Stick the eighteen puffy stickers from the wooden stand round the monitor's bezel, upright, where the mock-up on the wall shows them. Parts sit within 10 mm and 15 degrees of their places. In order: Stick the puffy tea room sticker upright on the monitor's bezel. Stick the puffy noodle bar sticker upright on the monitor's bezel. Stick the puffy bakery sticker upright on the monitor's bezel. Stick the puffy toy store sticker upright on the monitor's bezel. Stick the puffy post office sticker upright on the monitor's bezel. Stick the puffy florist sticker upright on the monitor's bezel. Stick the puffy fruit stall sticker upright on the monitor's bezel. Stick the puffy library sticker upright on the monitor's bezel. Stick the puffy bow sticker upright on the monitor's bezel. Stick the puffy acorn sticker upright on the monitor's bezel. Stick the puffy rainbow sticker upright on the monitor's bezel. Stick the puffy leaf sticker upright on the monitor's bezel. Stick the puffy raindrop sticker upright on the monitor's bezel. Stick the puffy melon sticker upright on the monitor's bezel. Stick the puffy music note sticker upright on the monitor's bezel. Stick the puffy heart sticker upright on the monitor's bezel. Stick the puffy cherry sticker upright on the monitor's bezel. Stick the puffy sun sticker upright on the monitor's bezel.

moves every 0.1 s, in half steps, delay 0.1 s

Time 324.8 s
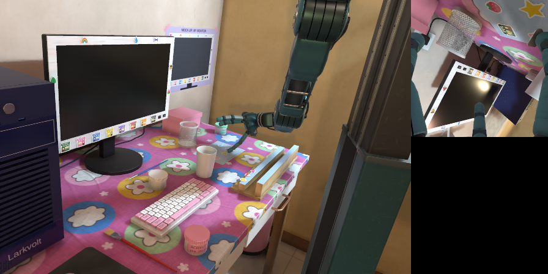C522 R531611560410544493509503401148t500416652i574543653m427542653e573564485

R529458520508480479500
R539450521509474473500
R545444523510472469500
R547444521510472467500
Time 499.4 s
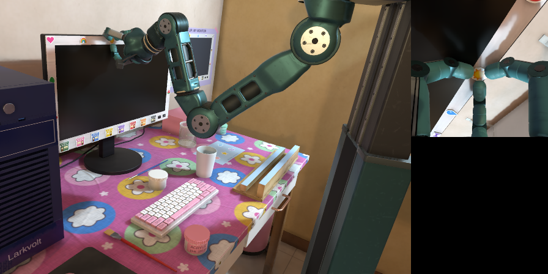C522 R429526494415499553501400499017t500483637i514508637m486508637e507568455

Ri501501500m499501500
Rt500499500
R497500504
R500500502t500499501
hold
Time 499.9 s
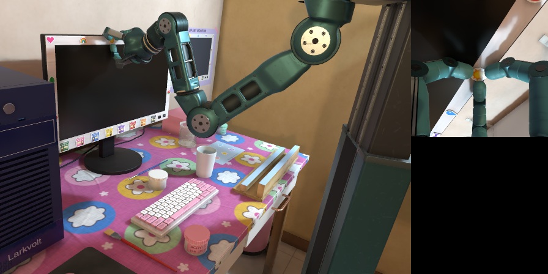C522 R429525494415498553501400499018t500482636i515508636m486508636e507568455

Rt500499501i502501501m498501501
hold
Rt500499501
Rt500495501i504502501m496503501
R502500498t500488501i510506501m489506501
R511502494500500502500t500481501i517510500m483510500
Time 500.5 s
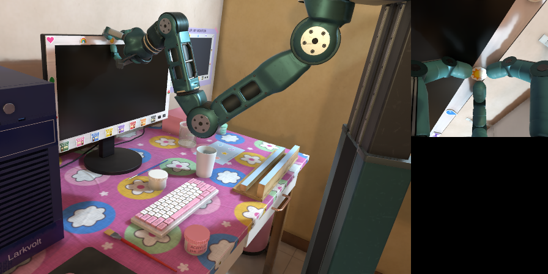C522 R430525494415498553501400499029t500476637i519511637m481511637e507568455

R530504481503500507500t500484506i516509507m484509507
R549510468506500509500t500491507i509505507m491505507
R562528461509502516500t500498506m497502506
R567548458512502521500t500501502
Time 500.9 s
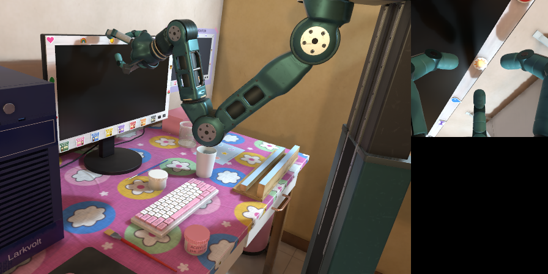C522 R439528488416490553509400495062t500461644i534520644m466520644e516576450

R560556462512500521500
R551552469511500518500
R539542477510500514500
R528532483506498509500
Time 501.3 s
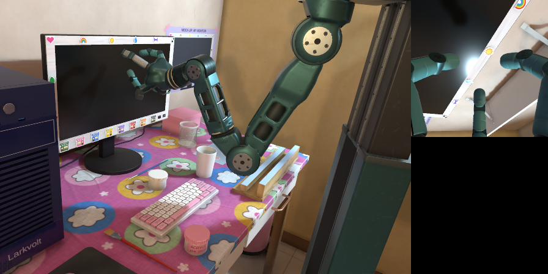C522 R450539481418475552522403487060t500462644i533519644m466519645e540589441

R514518490
hold
hold
hold
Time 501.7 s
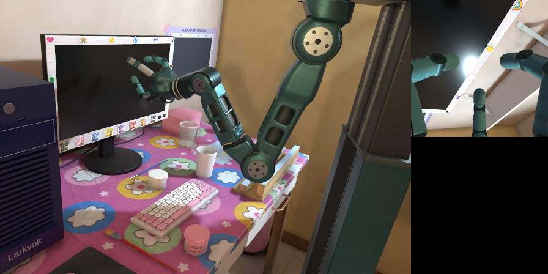C522 R452541480418473551523404486060t500462644i533519644m466519645e545590440

hold
hold
hold
hold
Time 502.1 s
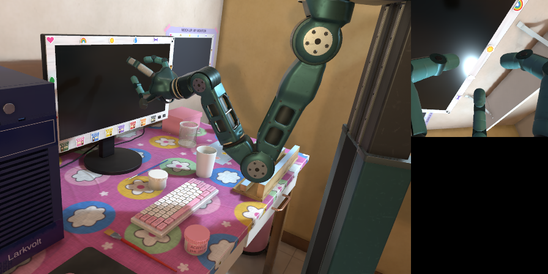C522 R452541480418473551523404486060t500462644i533519644m466519645e545590440

hold
hold
hold
hold
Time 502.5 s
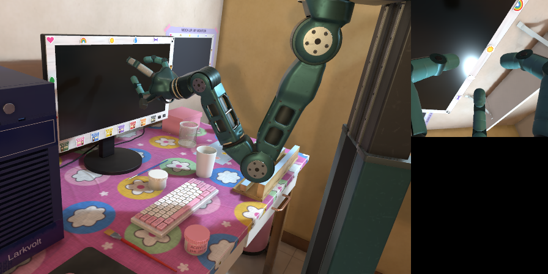C522 R452541480418473551523404486060t500462644i533519644m466519645e545590440

done
